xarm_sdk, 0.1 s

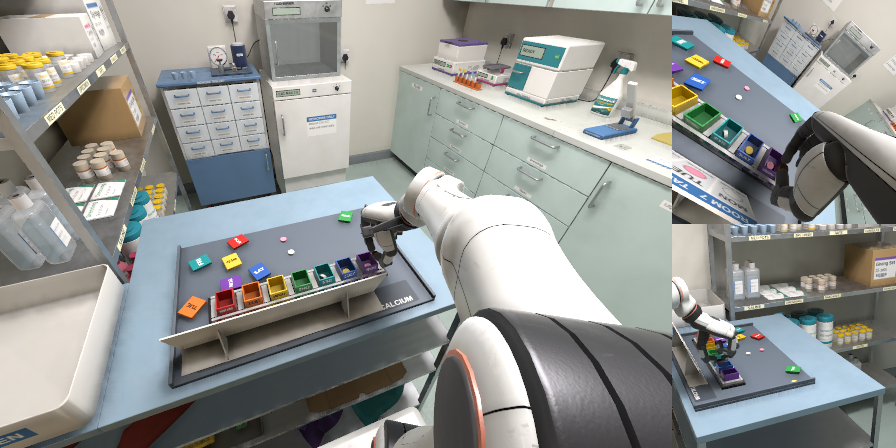R 482 -150 95, 0 -1 -100, 100 0 0, 3, tips 24 48 155, 25 82 157, 9 62 97, -14 59 86, -31 58 78. Base. Camera 21 127 632, 72 -27 -64, -34 -94 0
arm.set_servo_cartesian([482.2, -150.0, 94.7, -179.9, 0.6, 89.9])
arm.set_gripper_position(19)
arm.move_thumb(24.1, 48.0, 155.3)
arm.move_index(25.4, 82.5, 157.2)
arm.move_middle(9.4, 62.1, 96.9)
arm.move_ring(-14.5, 58.7, 86.0)
arm.move_little(-30.6, 57.5, 77.8)
base.move(0.0, 0.0, 0.0)

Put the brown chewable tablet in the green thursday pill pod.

arm.set_servo_cartesian([490.9, -98.3, 89.3, -180.0, 0.0, 90.0])
arm.set_gripper_position(1)
arm.move_thumb(24.4, 51.6, 154.0)
arm.move_index(26.1, 78.9, 155.5)
arm.move_middle(9.4, 62.1, 95.3)
arm.move_ring(-14.4, 59.1, 84.5)
arm.move_little(-29.8, 57.5, 77.2)
base.move(-0.1, 0.0, 0.0)
